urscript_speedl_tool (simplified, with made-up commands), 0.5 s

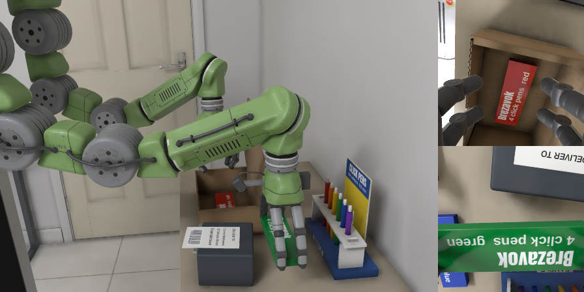R 104 439 644, 1 100 0, -9 0 100, 126, tips 18 -82 141, 18 81 141, -18 82 141, -18 -82 141. L -24 421 973, 2 99 -14, 96 2 28, 59, tips 18 37 147, 18 -38 147, -18 -37 146, -18 37 147. Base. Camera 535, -1 35 94, 100 4 0

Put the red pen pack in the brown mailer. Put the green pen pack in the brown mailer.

right: speedl(in_tool([0.121, 0.151, -0.036, -0.01, 0.01, -0.02]), a=5)
right: rq_move(0)
right: set_thumb([0.000, 0.000, 0.000])
right: set_index([0.000, 0.000, 0.000])
right: set_middle([0.000, 0.000, 0.000])
right: set_ring([0.000, 0.000, 0.000])
left: speedl(in_tool([0.075, 0.010, -0.029, -0.02, 0.08, -0.73]), a=5)
left: rq_move(134)
left: set_thumb([0.000, 0.000, 0.000])
left: set_index([0.000, 0.000, 0.000])
left: set_middle([0.000, 0.000, 0.000])
left: set_ring([0.000, 0.000, 0.000])
set_base([0.000, 0.000, 0.000])
